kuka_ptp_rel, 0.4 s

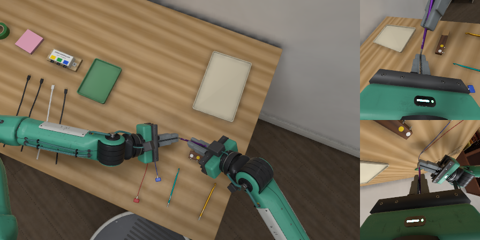R joints 60 28 -62 104 -90 53 169, 558 73 124, 3 86 -52, -96 17 23, 5. L joints 57 59 -75 131 30 -43 -163, 549 138 72, 66 -53 -54, -75 -51 -42, 4. Torso joints 548. Camera 414 23 927, 22 15 -96, 54 -84 0

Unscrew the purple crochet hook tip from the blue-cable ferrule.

R: PTP_REL {A1 -0.21, A2 -2.61, A3 2.33, A4 -6.13, A5 9.55, A6 6.84, A7 -35.72}
R: GRIP(0.0)
L: GRIP(0.0)
